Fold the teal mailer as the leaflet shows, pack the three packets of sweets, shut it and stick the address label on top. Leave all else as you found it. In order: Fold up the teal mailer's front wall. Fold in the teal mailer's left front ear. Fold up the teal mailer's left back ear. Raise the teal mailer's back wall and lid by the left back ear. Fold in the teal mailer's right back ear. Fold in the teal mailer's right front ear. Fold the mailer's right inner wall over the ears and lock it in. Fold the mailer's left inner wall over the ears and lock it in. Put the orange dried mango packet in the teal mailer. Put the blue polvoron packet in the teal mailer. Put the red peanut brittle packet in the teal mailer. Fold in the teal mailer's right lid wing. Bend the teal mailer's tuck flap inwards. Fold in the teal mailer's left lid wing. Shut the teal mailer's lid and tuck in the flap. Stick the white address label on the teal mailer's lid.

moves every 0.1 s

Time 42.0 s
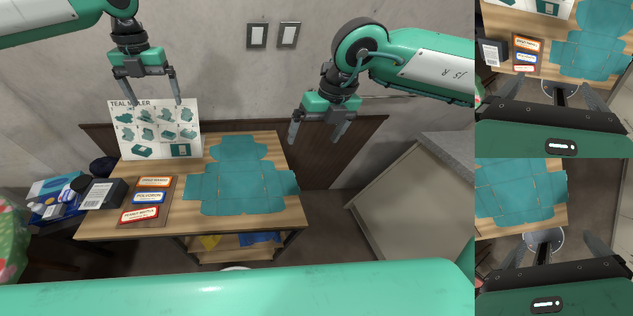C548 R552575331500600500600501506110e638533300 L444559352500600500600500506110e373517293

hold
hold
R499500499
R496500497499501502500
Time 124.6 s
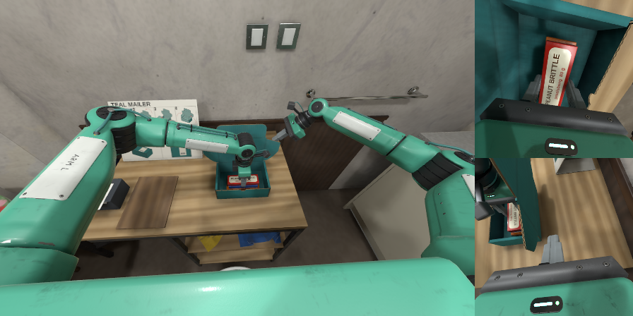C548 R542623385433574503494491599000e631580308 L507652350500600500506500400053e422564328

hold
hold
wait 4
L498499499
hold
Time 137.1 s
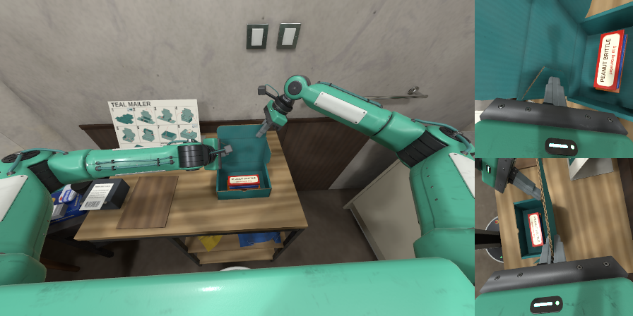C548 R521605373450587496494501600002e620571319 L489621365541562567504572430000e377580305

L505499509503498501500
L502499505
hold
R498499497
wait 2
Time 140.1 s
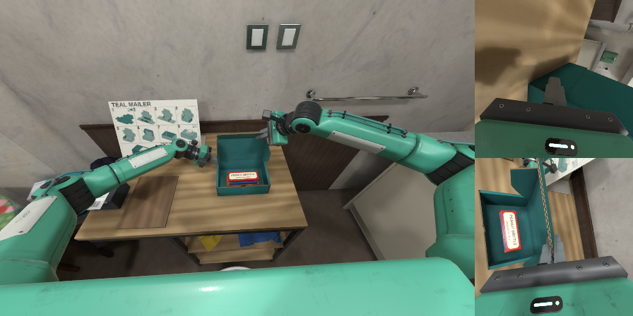C548 R521605372447568551495438578002e634576307 L483652376587549505549413503000e382601300

R499505497535501501500
R499505498534501501500
R499505498533501502500
R499506499532501502500 L500499499
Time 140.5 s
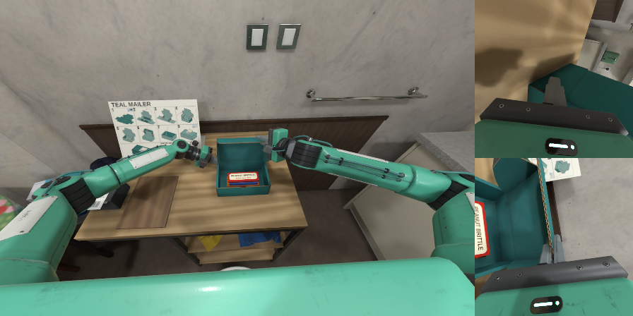C548 R521607371446533577498407537002e637592296 L484652376587550505550413503000e382601300

R499505499531501502500
R500505499529501501500e489550472
R500505500527501501500e485549471
R500505500525501501500e481548471
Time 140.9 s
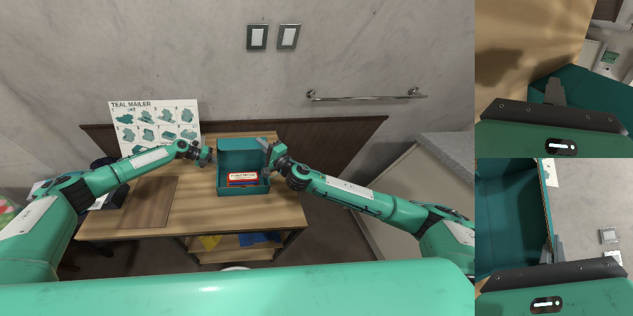C548 R521608371444495583500400494002e634613284 L484652376586550505550413503000e382601300

R501504499519502501500e481539476
R501503500509502501500e488520489
R501501501494502500500
R501499501482502499500
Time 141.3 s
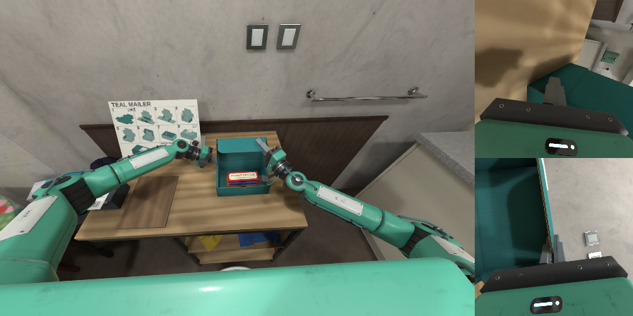C548 R521609371444484581501402481002e631620279 L484652376586550505550413503000e382601301

R501499500477502499500
R500499500475501499500
R500498501471500499500
R500498501469500499500
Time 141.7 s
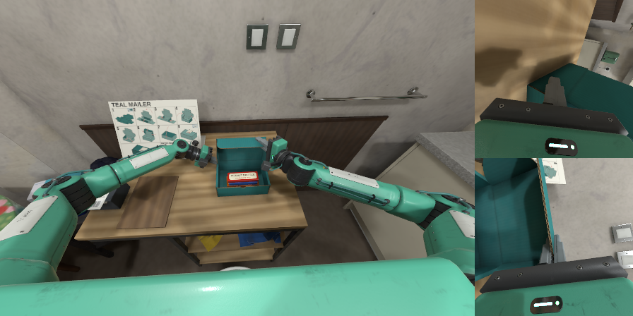C548 R521607371445518582498402520002e636600292 L484652376587550505550413503000e382601301

R500499501469500498500
R500499500468500498528
R500500499477500499500e497468517
hold
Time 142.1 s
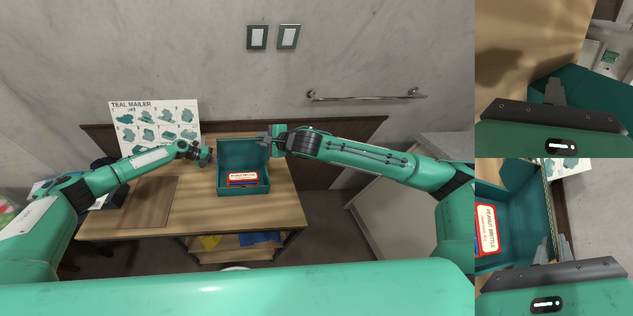C548 R521607371446552567496419559030e637582302 L484652376587550505550413503000e382601300

hold
R500497498
hold
hold
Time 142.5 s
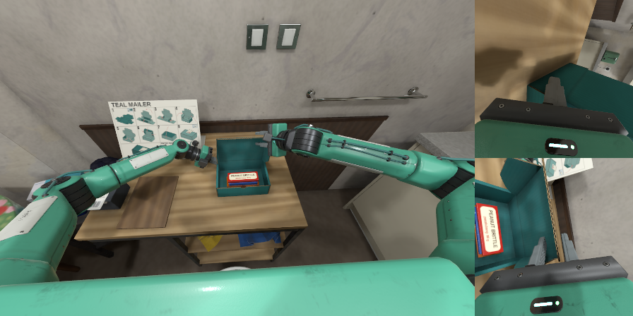C548 R521607371446552566496420560030e636581302 L484652376586550505550413503000e382601300

hold
hold
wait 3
R500498499
hold
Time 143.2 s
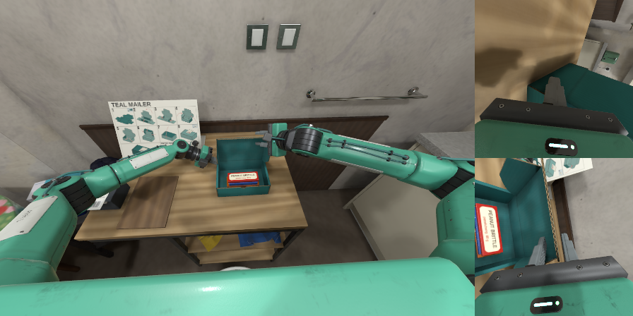C548 R521607371446552566496420559030e636581302 L484652376587550505550413503000e382601300

hold
hold
R523492491 L476488499
R544485484498501499500 L453477498502501502500e473484487
R542480489491502496500 L446475488507504507500e464474482
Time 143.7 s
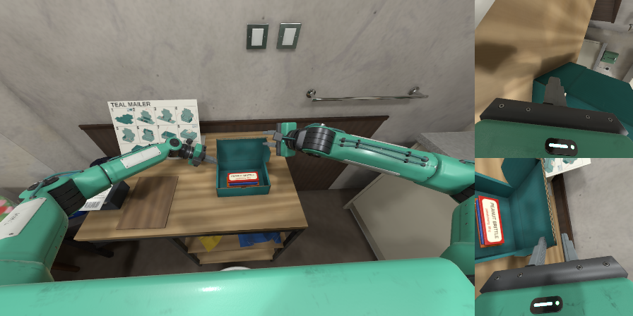C548 R530604368447553566496420560030e644576294 L474648375586551505551414502000e376597296

R529480500483504492540 L448479477513507513532e462468479
R513480512474506488540 L448485471517509518500
R503479518467508485540 L448487467519511522500
R493478518466508485529 L449487464520512523500
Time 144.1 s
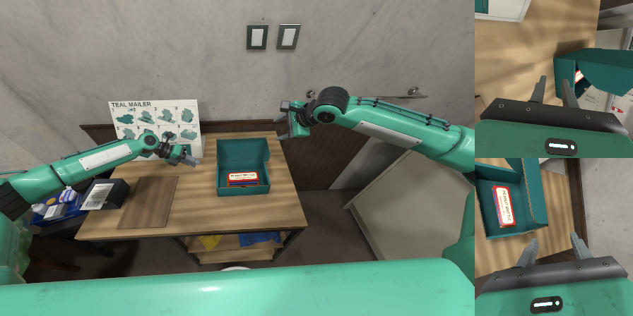C548 R538596371459576551492442581062e639564303 L454641366574567509567429480029e358583285

R486478514469507486500 L449486463520512524500
R472484508479505490500 L449485463521512524500
R457492504489502495500e451486536 L449484463521512524500
R447499501496501498500e453491530 L450483464521512524500
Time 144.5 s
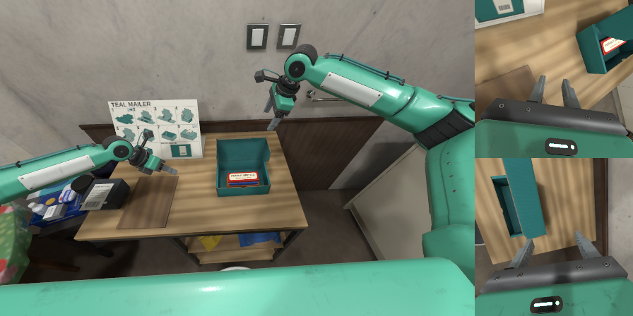C548 R527589377477596519493479598080e618555322 L430635348546586524580472447032e346570264

R446500501e455495525 L450484465520512523500e482479446
R466501500 L450488465520512523500
L451490466521512524500
R502500499 L453495465521512524500
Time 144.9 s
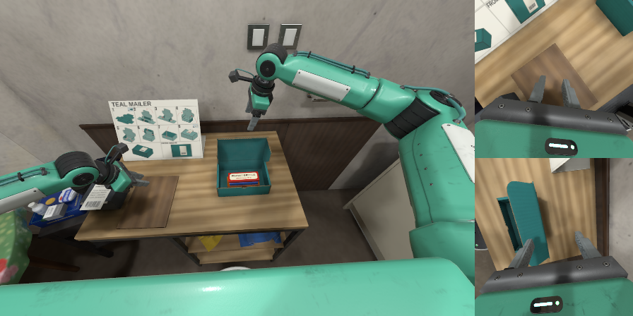C548 R512590377478596518494480598080e607553328 L408630333521587545571519432032e340562237

L452499466521511524500
R501499499 L449505468520511524500
L449508469520511523500e509483439
L455508470519511522500e512490443
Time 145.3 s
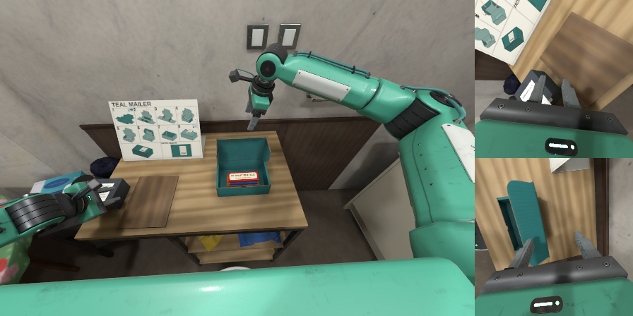C548 R512590378478596519494479598080e606553329 L386631319502573568545560434032e341554208

L462507470518510520500e515499448
L465507471517510519500e518510446
L466507472517509518500
L468507474516509517500
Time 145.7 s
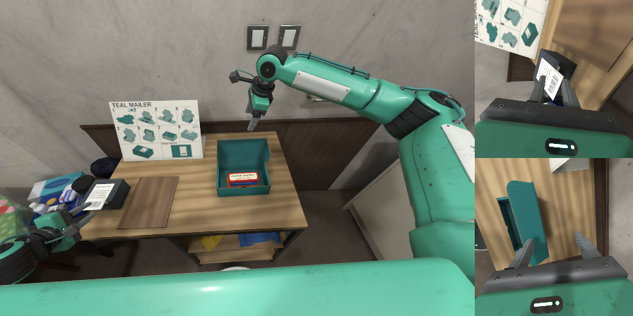C548 R512590378478596519494479598080e606554329 L370635307494552585515585449032e351559183

L480507481510506512500
L493503492
hold
L501499501
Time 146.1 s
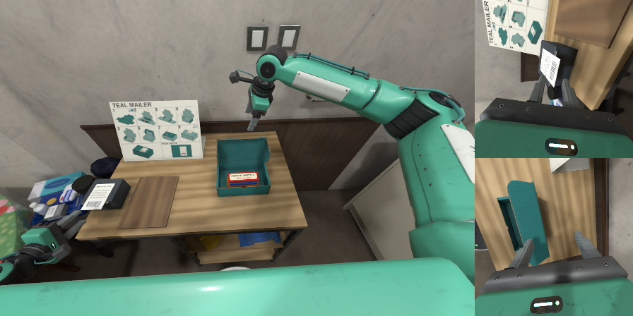C548 R512590378478596519494479598080e606554329 L364637303494544590504590456032e358569172

hold
hold
L501498498
R502498498 L502498498
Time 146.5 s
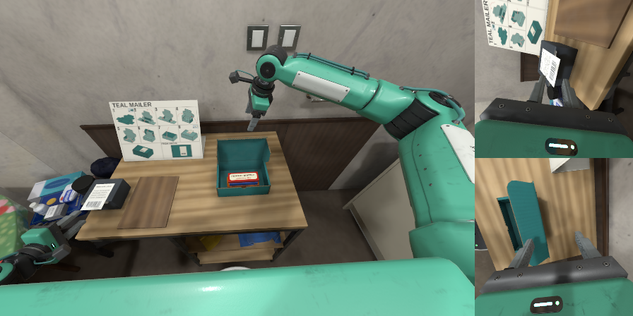C548 R512590378478596519494479598080e606554329 L364637303494544590504590456032e358569172

hold
R502499499
hold
L501499499
R501503499
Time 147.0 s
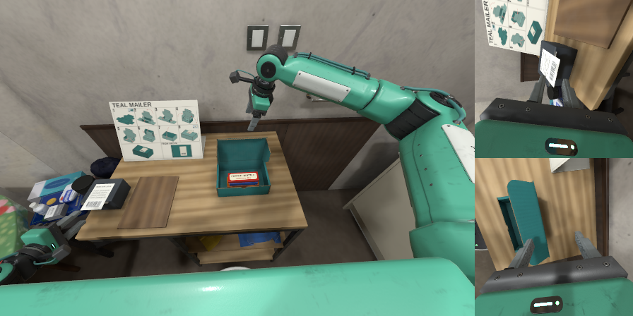C548 R512590378478596519494479598080e606554329 L365637303494544590504590456032e358569171

R501512499
R501521499
R501524500
R502522497499499500500
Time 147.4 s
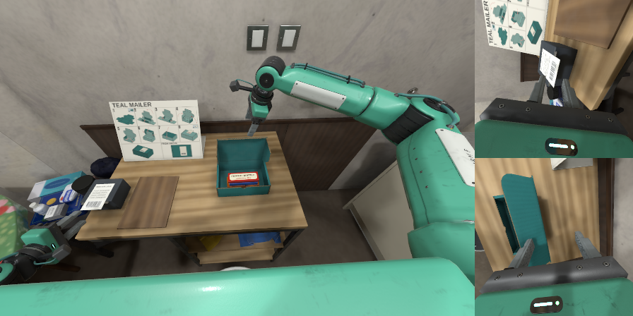C548 R512598378478596519494480598080e607558329 L365637303494544590504590456032e358569171

R502520490495499500500
R502519484492500500497
R502520481491500499500
R502522480491500499493
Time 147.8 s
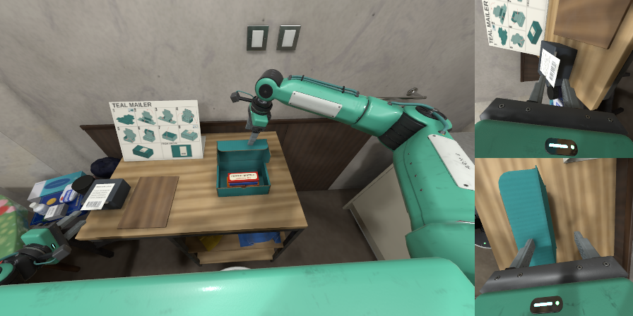C548 R513606373479597508493490599077e607562328 L365637303494544590504590456032e358569172

R502523480491500500500
R502523480493500500490
R502522479
R502522478499500500489e509508495
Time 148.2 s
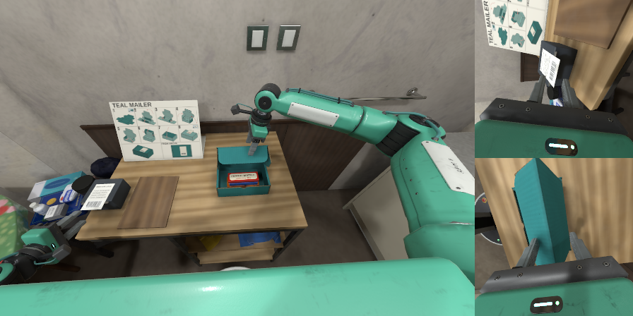C548 R514616364479598499493500600061e609568327 L365637303494544590504590456032e358569172

R502521477
R503519479503500500494
R503519481510500500500
R503519482513500501500
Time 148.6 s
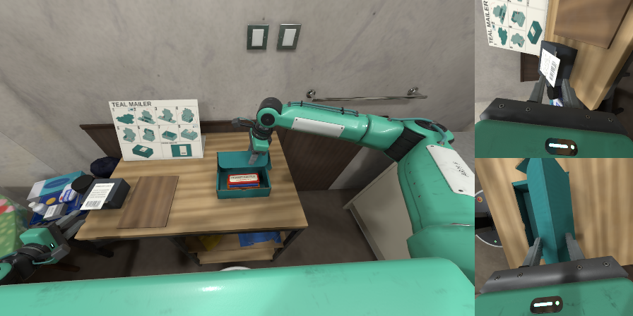C548 R514622356479598506493493599045e613569325 L365636303494544590504590456032e358568172

R501513488
R501508495
hold
hold
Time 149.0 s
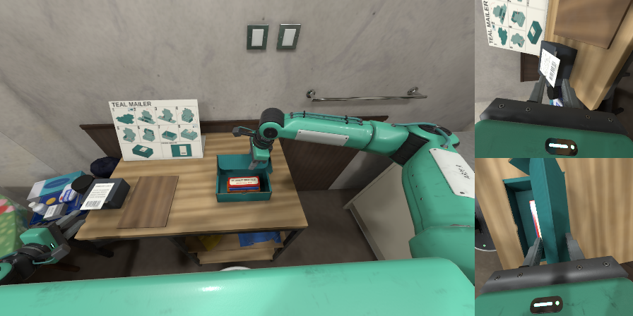C548 R514624354478597513493485599045e615570323 L365636303494544590504590456032e358568172

hold
R501500497498500500500 L527496508499501500500e485490520
R501498498497500500500 L551494519499501500468e472489545
R501495500496500500500 L557494526498501501500e465487566
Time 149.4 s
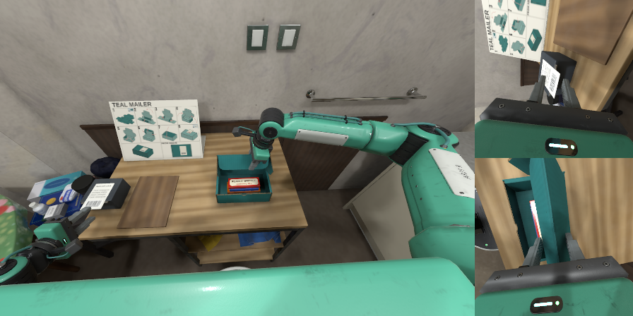C548 R514624354478597511493488599044e615571324 L375635307495545589503590456028e352566181

R501491500495501499503 L553494530498502501500e464483584
R500488500494501499500 L550495537498503500500e469486599
R500488500494501500503 L551497543498502500500e481498604
R501489499496501500500 L561498544498503500500e494510608
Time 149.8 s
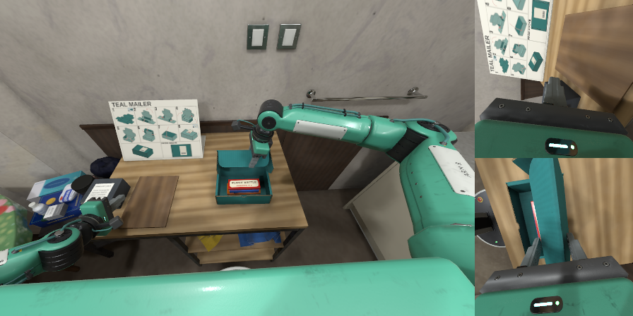C548 R514620353479598503495496600049e613569324 L397634323497548588502588452000e340561220

R501492499497501500500 L569498540499503500500e505516608
R501495499 L576500530499503500500e519521607
R501496499499500500500 L579499521500504500500e531522601
L581498510502504500500e542526594
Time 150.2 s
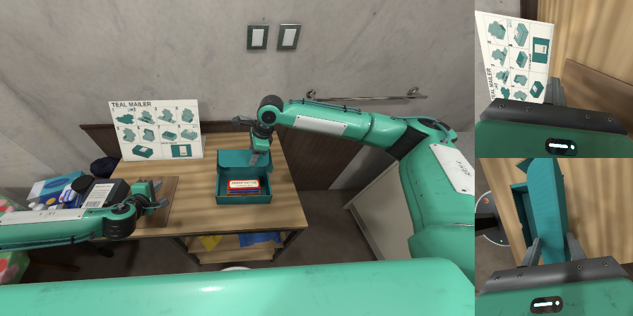C548 R514618353480598499495500600049e613568325 L428634337502549587500587451000e346569264

L581497501503504500500e551529585
L580497490503504500500e558533574
L578497482504504500500e565537564
L572496474505504500500e568540551
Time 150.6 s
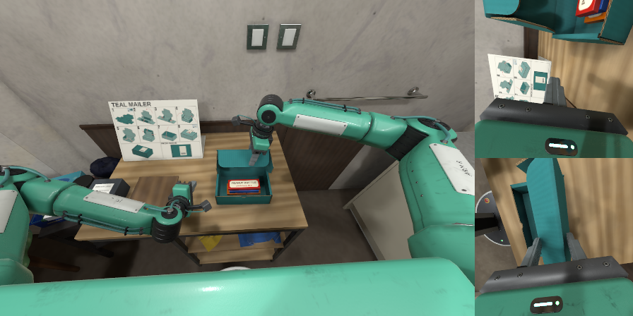C548 R514618353480598499495500600049e612567325 L458634335506546589497589454000e370584297

L565495471506503500500e569540539
L562495478507502500500e572535532
L563494489507500499500e574530526
L565492499508498499500e576524520
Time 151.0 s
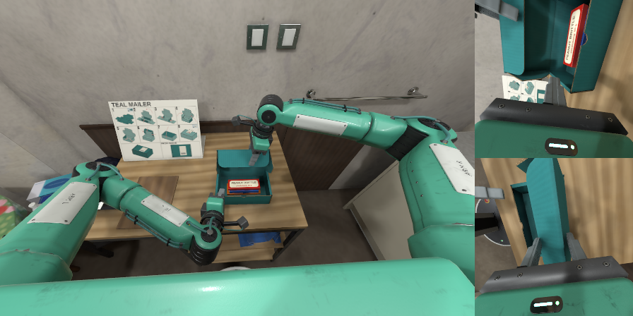C548 R514618353480598499495500600049e612567325 L490631326509536593496593464000e401599313

L566491504509497499500e576518515
L567490506509497499500e574513509
R500499499500500500500 L567490508509497499500e568518499
L561490510507497500500e554527487
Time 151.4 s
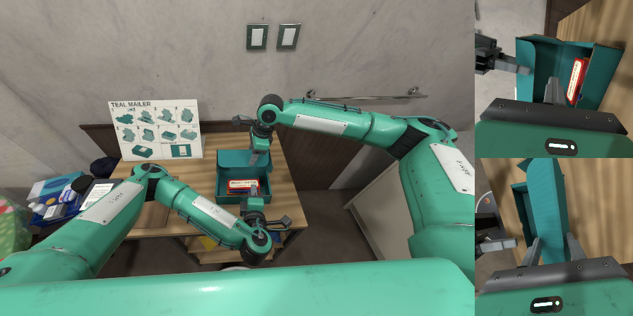C548 R514617353479598499495500600049e612567325 L519627329504524597499597476000e434607317

L554492513505498500500e541532479
R499500499 L547493517e532531476
L538494520502500499500e524527477
L522497514e513517485
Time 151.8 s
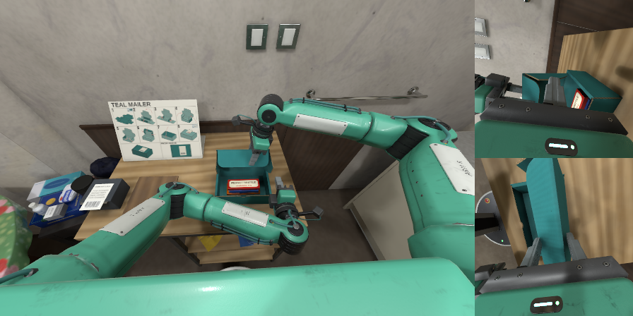C548 R514618353479598499495500600049e612567325 L540624337501519598500598481000e450620307

L506499505501501500500e501506495
hold
hold
hold
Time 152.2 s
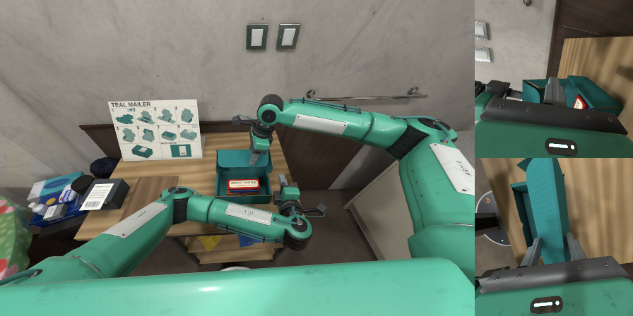C548 R514618353479598499495500600049e612567325 L542624338502519598500598481000e451622306

hold
L498500499
L497500500
hold
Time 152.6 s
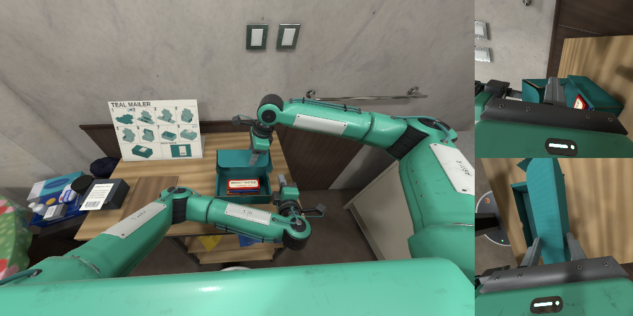C548 R514618353479598499495500600049e612567325 L541625338502519598500598481000e450622306

hold
hold
R499500499500500500496 L497497510
L495496520500501500500
L493496521
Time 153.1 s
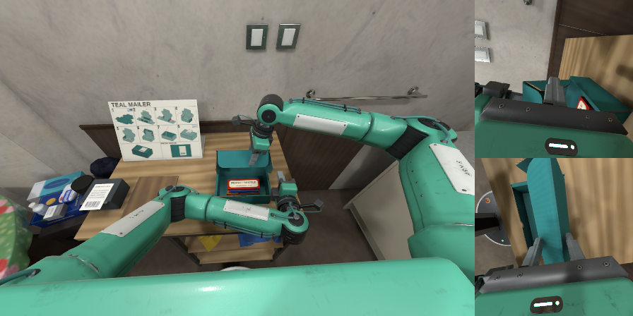C548 R514618353479598499495500600046e612567325 L541624341502519598500598481000e448621307

L493497516
L492497509
R499499499 L490498504
L489499502
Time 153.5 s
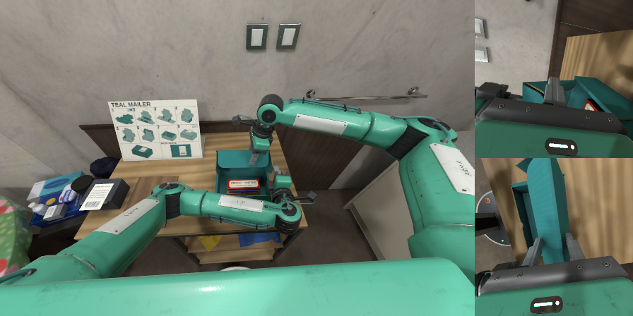C548 R514618353479598499495500600046e612567325 L537623348503519598499598481000e444620308

L490499500
L493498499
hold
hold
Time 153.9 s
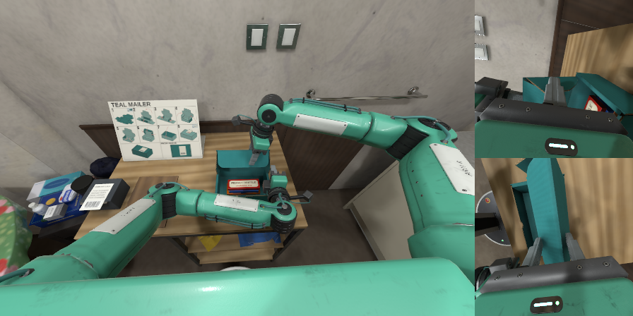C548 R514618353479598499495500600046e612567325 L534623348503519598500598481000e441620308

hold
hold
hold
R497500500
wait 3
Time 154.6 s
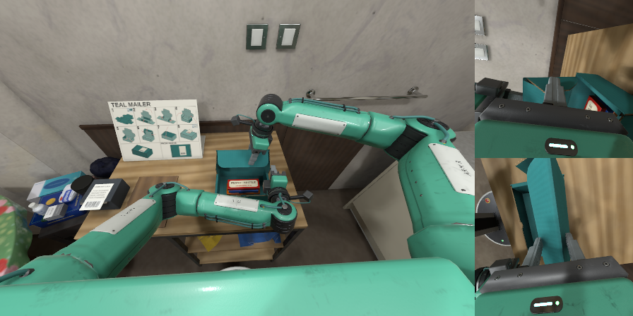C548 R514618353480598499495500600045e611567325 L535623348503519598500598481000e441620309

R499502497 L499502497e499498501
R499504493 L499504495
R499506490500501500500 L499505493
R499507488 L499507491
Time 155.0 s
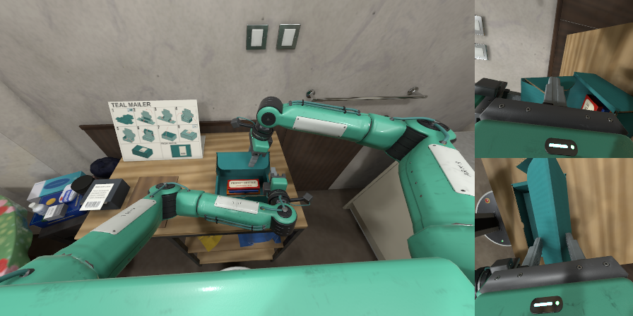C548 R514619352479598499495500600046e612568324 L535625347503519598500598481000e442620308

R499507488500501500500 L499507491
R499507488500501500500 L499507492
R499507489 L499508493
R499507489500501500500 L499509493
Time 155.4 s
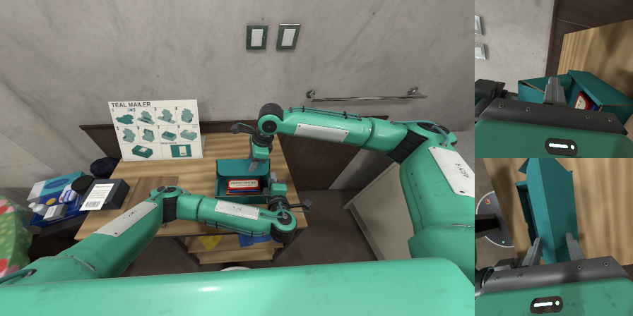C548 R514622347479598500497499600046e613570324 L535629343503519598500598481000e442622306

R499508489504501500500 L499508494
R500509489507500500500 L499508494
R500510490508500500500 L499507494
R500509491507500500500 L499506495
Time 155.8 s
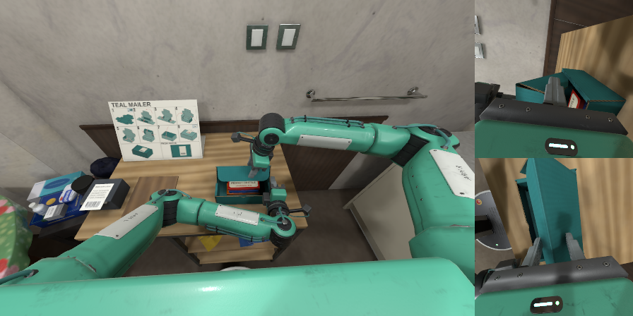C548 R514625343479597509498490599046e615571322 L535632341503519598500598481000e442624305

R499505494505500500500 L499504497
R499502497
hold
hold
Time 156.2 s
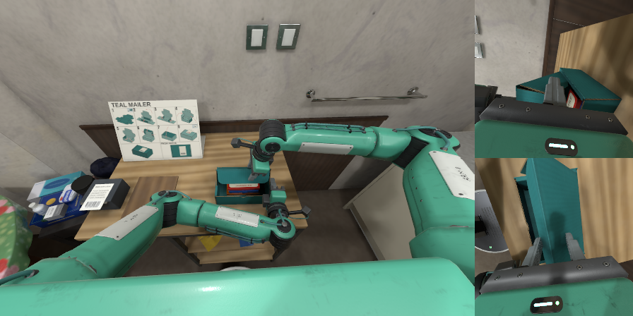C548 R514626342479597514498486599046e616572322 L535634340503519598500598481000e442625304

L502495481
L503491463500501500500e508518484
L500489457499501500500e505529472
L491491462e497531466
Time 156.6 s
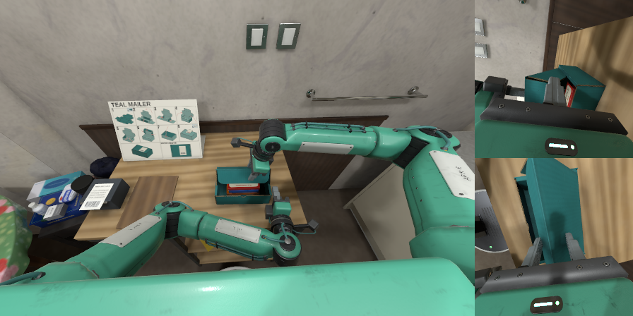C548 R514626342479597514498486599046e616572322 L535630327504520598499598480000e444631298

L474495472498501500500e476531463
L456500484496503500500e453530459
L442502492495504501500e438520465
L436503494494504501500e430503478
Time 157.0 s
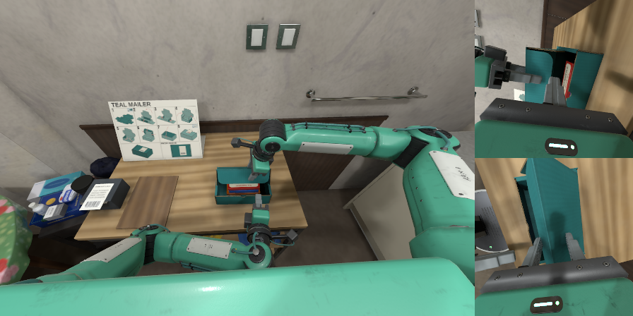C548 R514626342479597514498486599046e616572322 L515630320508527596497596473000e427643282

L433504495494504501500e425490486
L435504497494503500500e425482488
L440503504494502500500e430475489
L445502514494501501500e436469490
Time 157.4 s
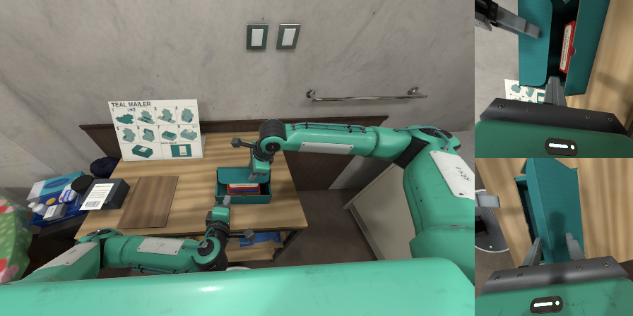C548 R514626342479597513498486599046e616572322 L489632320513536592495593464000e396636275

L448502526494500501500e441463493
L446503535495498501500e443459493
L437502536495497500500e441452486
R500501498501500500500 L427501530495497500500e439444475
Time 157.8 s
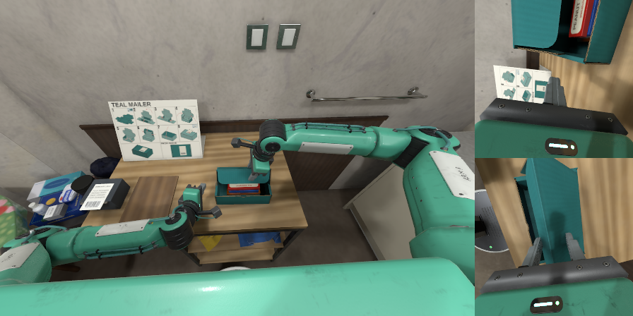C548 R514626342479597514498486599046e616572322 L463633334510543590496590457000e370618270

R500506494507500500500 L421500520495496501500
R500512489514500501497 L419500511496496501500
R500516487518500501500e503511496 L421500500497496500500
R500517488519500500500e500513498 L422499490498496500532
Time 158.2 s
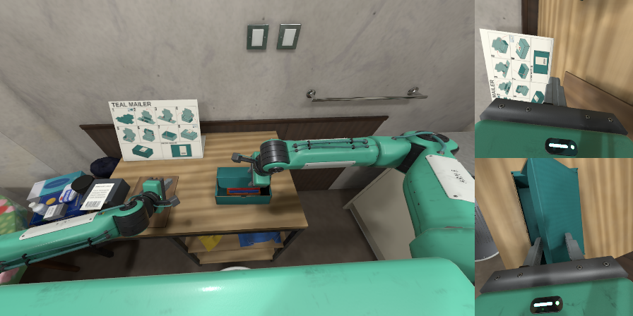C548 R514631339479592534498465594044e618575321 L429634337505548587498588452000e347592251

R500517491517500500500 L426499480499496500500
R500516493513500501500 L428499472500497501500
R501515495509500501500 L434499464501497501500
R501513496502500500500 L442499458501497500500
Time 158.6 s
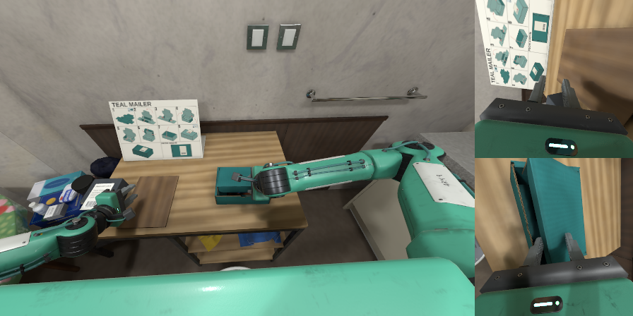C548 R514638336478584549498449586044e617582320 L399634324501548588500588452032e339562227

R502508493485500499500 L453500456501497500500
R502502490470500499507 L460501459502497500500e507457473
R501501489469500500500 L459503468502497500500
R500504491475500501504 L452503476502497500500
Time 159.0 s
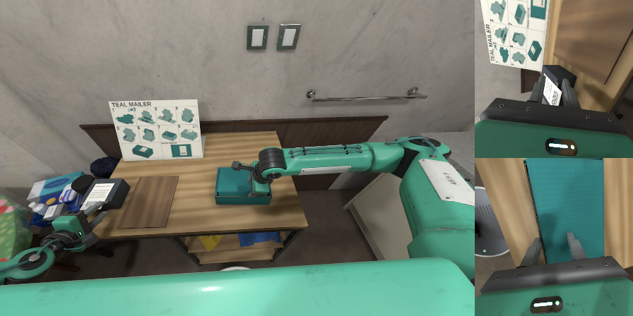C548 R514640333479597516498484599055e617579320 L380635309497546589502589455032e342541214

R500507494481500500500 L449503481502497500500
R501508496485500500500 L452503484
R501508498488500500500 L471502490501498501500
R501507499490500500500e496501502 L490500496
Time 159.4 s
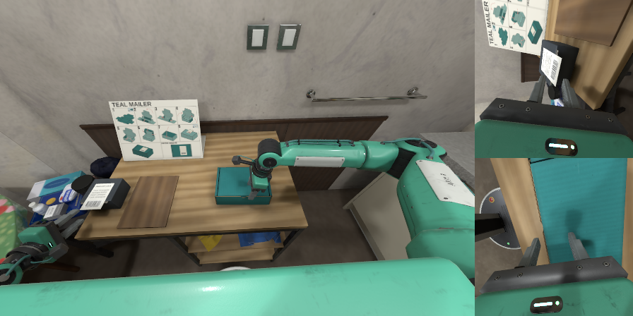C548 R514643332479598496498503600055e616580321 L364636303495544590503590456032e345533209

R501504499494500500500 L500499499
hold
hold
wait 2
L502498500
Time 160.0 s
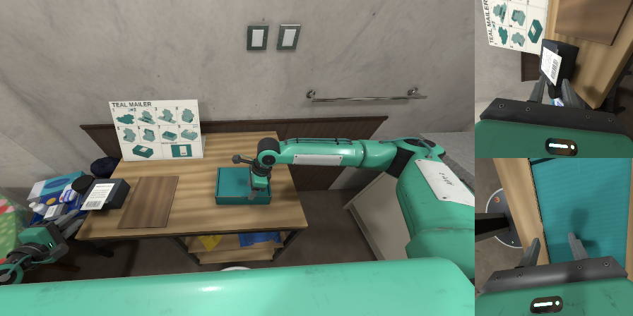C548 R514644332479597491498509600055e616580321 L364636303494544590503590456032e344534209

L503498500
hold
hold
hold
R501489499 L500507506513501501500
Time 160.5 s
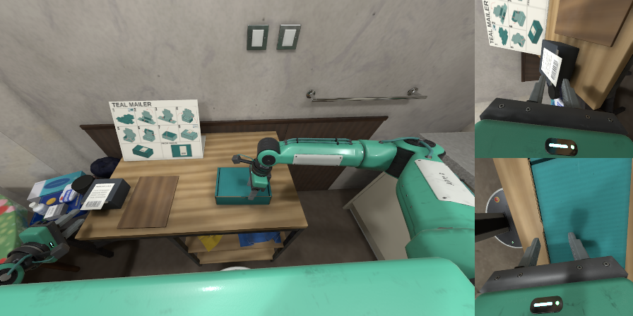C548 R514644332479597491498509600055e616580321 L364636303494544590503590456032e344534209

R503477501 L499515512526501501496
R507470510501500498500 L500516514527501501500
R516471520502500495460 L500512514522501501500
R527480533503499492460 L501506516513500501500
